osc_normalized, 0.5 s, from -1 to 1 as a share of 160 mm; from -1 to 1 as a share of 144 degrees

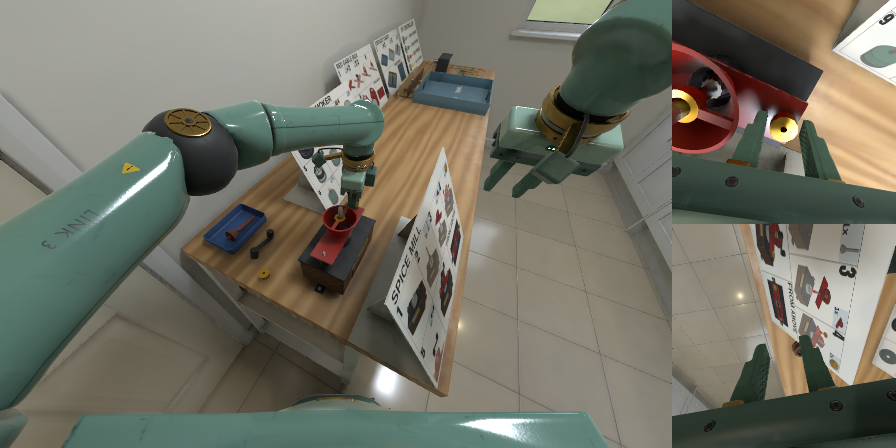R 416 -278 1170, 26 -10 -96, 38 92 0, 32. L 549 -48 1000, 0 0 -100, 97 -26 0, 35. Base. Head 0 49. Camera 131 -1 1408, 65 0 -76, 0 -100 0

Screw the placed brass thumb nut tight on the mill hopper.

[0.000, 0.000, 0.000, 0.000, 0.000, 0.000, 0.41, 0.001, 0.000, -0.003, 0.000, 0.000, -0.015, 1.00, 0.000, 0.000, 0.000, 0.000, 0.000]
